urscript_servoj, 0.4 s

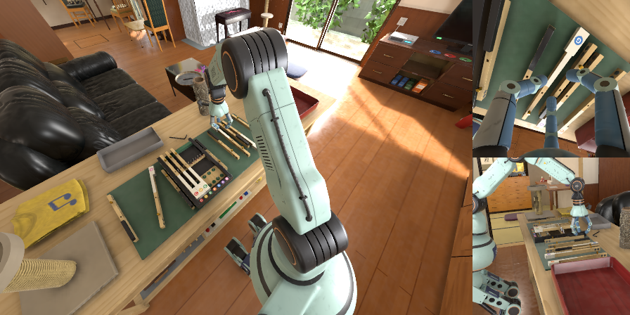R joints 21 33 83 5 52 66, 520 -206 102, 4 -1 -100, 1 -100 1, 40, tips 0 -16 147, 29 17 147, -29 17 147. Torso joints 195. Base. Camera 28 160 673, 41 -40 -82, -70 -71 0
servoj([0.3702, 0.5791, 1.4528, 0.0910, 0.9010, 1.1465])
rq_move(184)
set_thumb([0.000, -0.016, 0.147])
set_index([0.029, 0.017, 0.147])
set_middle([-0.029, 0.017, 0.147])
set_torso([0.195])
set_base([0.000, 0.000, 0.0000])

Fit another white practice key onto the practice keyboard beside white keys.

servoj([0.5354, 0.7283, 1.1885, 0.1118, 1.0454, 0.9892])
set_index([0.030, 0.017, 0.147])
